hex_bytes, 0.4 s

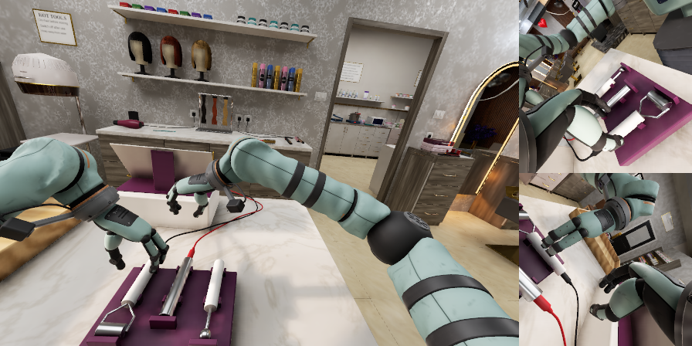R -139 256 378, -21 94 25, -98 -22 0, 30, tips 12 18 104, 20 61 105, 5 61 105. L -191 304 268, 0 100 0, -100 0 -9, 43, tips 13 -11 104, 20 -67 105, 5 -68 105. Base. Camera 1281, 4 36 93, 99 -10 0

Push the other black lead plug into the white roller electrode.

7E57DE7DC7957807C4A0280080080080080080080080080082F90475781071866F761800800800800800800800800800800800800
